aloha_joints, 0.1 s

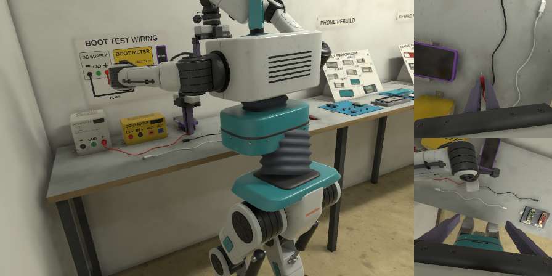R joints 125 12 -82 100 -54 97 -88, 305 9 299, 0 0 -100, 0 -100 0, 128. L joints 89 25 -95 98 88 -84 -5, 448 74 35, 1 0 -100, -98 -21 -1, 11. Torso joints 326. Base. Camera -615 603 424, 81 -47 -34, -52 -85 -8
[1.548, 0.437, -1.657, 1.708, 1.532, -1.475, -0.091, 0.08, 2.174, 0.213, -1.438, 1.744, -0.939, 1.700, -1.528, 1.00, 0.326, 0.000, 0.000, 0.000]

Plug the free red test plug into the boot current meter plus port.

[1.581, 0.497, -1.642, 1.730, 1.565, -1.501, -0.011, 0.00, 2.169, 0.213, -1.443, 1.753, -0.945, 1.691, -1.524, 1.00, 0.331, 0.000, 0.000, 0.000]
